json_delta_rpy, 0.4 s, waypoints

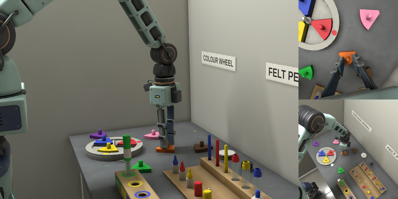R 523 158 837, 0 0 -100, 76 65 0, 30. Base. Camera 119 -1057 1239, 27 94 -20, 96 -29 -5

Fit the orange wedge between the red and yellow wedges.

{"arm": {"position": {"x": -0.9, "y": -0.1, "z": -0.2}, "rotation": {"roll": 0.0, "pitch": -0.1, "yaw": 0.0}, "grip": 0.00}, "base": {"forward": -0.1, "left": -0.1, "turn_left": 0.0}}
